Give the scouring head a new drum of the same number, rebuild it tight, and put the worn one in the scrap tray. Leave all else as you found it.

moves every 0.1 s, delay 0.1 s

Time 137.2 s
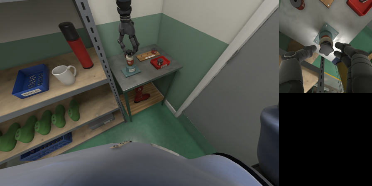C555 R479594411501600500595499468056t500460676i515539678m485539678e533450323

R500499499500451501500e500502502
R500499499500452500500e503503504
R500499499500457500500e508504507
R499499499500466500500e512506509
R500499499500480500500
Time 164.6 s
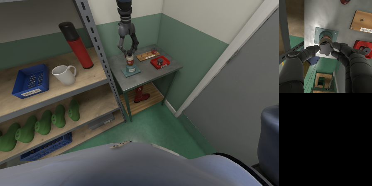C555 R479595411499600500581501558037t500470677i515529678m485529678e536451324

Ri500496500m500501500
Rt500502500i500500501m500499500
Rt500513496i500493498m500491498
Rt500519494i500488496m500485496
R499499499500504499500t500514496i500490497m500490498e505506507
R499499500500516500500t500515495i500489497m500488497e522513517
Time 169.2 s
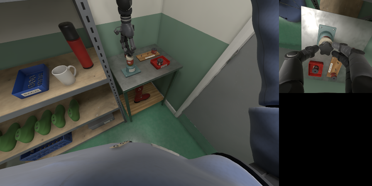C555 R480594410499600500441500581042t500467676i515530678m485533678e569482350

R499465499t500485500i500522500e488470483
R498457498i500512500e487466480
R498454498i500502500e489473483
R499459499500499500500e492481487
R500467501
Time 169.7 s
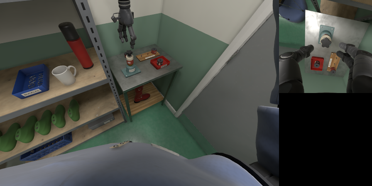C555 R480575410500600500441500581076t500451676i515550678m485548678e566467341

R499477500
R498488499i500499500
hold
hold
hold
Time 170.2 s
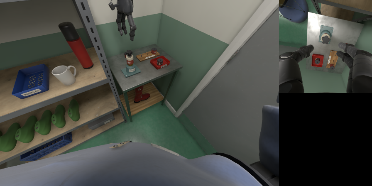C555 R480567410499600500441500581076t500451676i515549678m485548678e564464339

hold
hold
R499500499
hold
hold
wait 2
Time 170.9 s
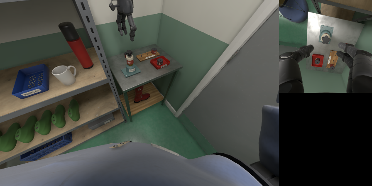C555 R480567410499600500441500581076t500451676i515549678m485548678e564464339

hold
hold
hold
hold
hold
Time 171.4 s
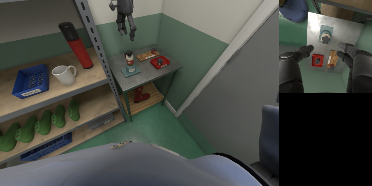C555 R480567410499600500441500581076t500451676i515549678m485548678e564464339

done
